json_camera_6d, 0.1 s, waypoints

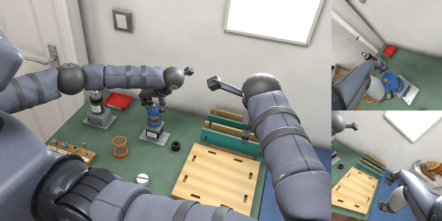R 217 53 758, -2 77 64, 49 -55 67, 56, tips 15 12 124, 24 83 125, 6 82 125, -10 40 66, -21 39 60. L -43 -7 1105, -2 77 64, 71 46 -54, 48, tips 16 -15 124, 24 -78 125, 7 -78 125, -10 -43 56, -22 -41 51. Base. Camera 849, 2 -77 -64
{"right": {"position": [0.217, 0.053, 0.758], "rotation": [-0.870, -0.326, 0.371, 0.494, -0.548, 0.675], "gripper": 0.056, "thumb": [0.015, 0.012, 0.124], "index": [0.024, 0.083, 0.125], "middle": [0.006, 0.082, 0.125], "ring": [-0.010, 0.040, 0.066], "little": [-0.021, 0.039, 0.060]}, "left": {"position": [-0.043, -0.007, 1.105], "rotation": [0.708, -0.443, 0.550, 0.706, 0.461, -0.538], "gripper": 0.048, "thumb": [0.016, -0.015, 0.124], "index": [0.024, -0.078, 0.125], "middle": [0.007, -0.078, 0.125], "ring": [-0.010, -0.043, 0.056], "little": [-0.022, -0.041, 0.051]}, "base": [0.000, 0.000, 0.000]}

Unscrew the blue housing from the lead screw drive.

{"right": {"position": [0.217, 0.053, 0.758], "rotation": [-0.874, -0.321, 0.365, 0.486, -0.552, 0.678], "gripper": 0.056, "thumb": [0.015, 0.011, 0.124], "index": [0.024, 0.083, 0.125], "middle": [0.006, 0.083, 0.125], "ring": [-0.010, 0.040, 0.066], "little": [-0.021, 0.039, 0.060]}, "left": {"position": [-0.043, -0.005, 1.105], "rotation": [0.739, -0.421, 0.526, 0.674, 0.480, -0.561], "gripper": 0.052, "thumb": [0.016, -0.013, 0.124], "index": [0.024, -0.081, 0.125], "middle": [0.007, -0.080, 0.125], "ring": [-0.010, -0.043, 0.056], "little": [-0.021, -0.040, 0.052]}, "base": [0.000, 0.000, 0.000]}
